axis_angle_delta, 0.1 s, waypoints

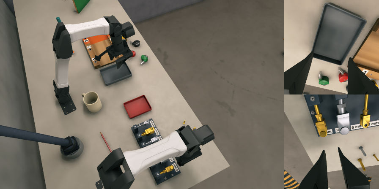R 376 -324 927, 14 -1 -99, 10 100 0, 28. L 398 292 931, 2 0 -100, -4 100 0, 75. Camera 178 -439 1779, 24 47 -85, 85 -52 -4

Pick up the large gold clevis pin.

right position: 4.8 2.6 -0.7; rotation: 0.03 -0.53 0.85 4.3; gripper: 2.7
left position: 0.0 0.0 0.0
